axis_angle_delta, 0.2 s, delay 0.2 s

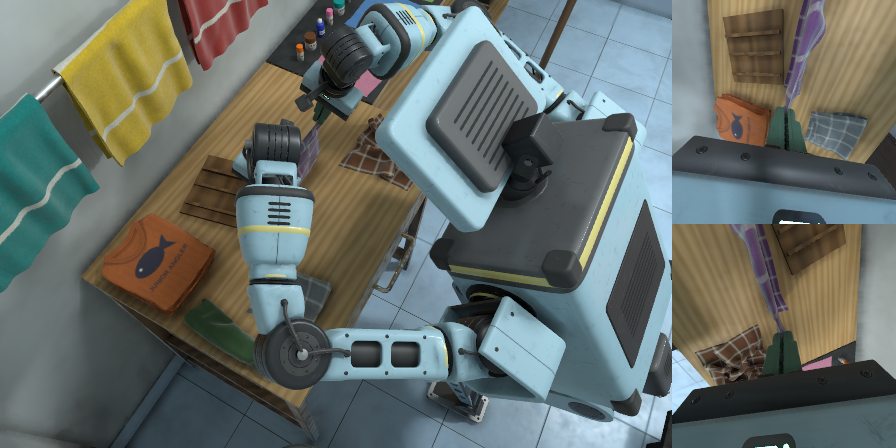R 581 -17 993, 31 0 -95, 95 0 31, 2. L 578 209 994, 32 0 -95, -95 0 -32, 2. Base. Camera 180 563 1811, 26 -40 -88, -86 -51 -2

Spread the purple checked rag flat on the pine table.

right position: -6.1 0.0 -5.5; rotation: -0.03 1.00 0.02 4.5; gripper: 0.4
left position: -6.0 0.0 -5.6; rotation: -0.01 1.00 0.01 4.8; gripper: 0.4
